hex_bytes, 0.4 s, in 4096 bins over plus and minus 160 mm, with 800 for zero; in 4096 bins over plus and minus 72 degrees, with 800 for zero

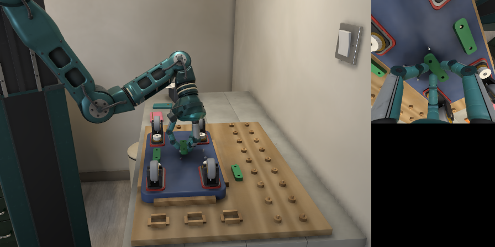R -3 446 870, -7 100 0, -48 -3 88, 22, tips 0 -18 150, 22 13 152, -12 7 149. Base. Camera 1323, -1 40 92, 100 1 0

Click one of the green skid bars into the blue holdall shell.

8C277E83C7FA7F57F2F2D800800800800800800800800800800800800
